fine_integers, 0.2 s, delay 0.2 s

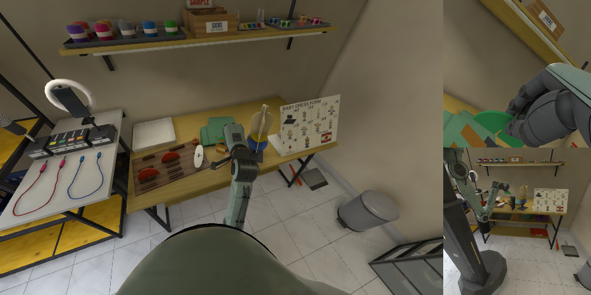R 593 -139 1064, 66 -6 -75, 75 -9 66, 0, tips 22 48 148, 32 65 150, 10 64 150, -14 52 67. Base. Head -11 48. Camera 108 -15 1543, 66 -13 -74, -19 -98 0
59267,-13942,106446,18897,16926,6549,0,2165,4762,14846,3197,6532,15009,980,6435,14987,-1358,5218,6744,0,0,0,-1909,8352

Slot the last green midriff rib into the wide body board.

54789,-22969,106410,19382,14416,6409,40,2165,7962,13346,2697,4933,14309,679,4894,14158,-1357,5226,6746,1,0,2,-1901,8352
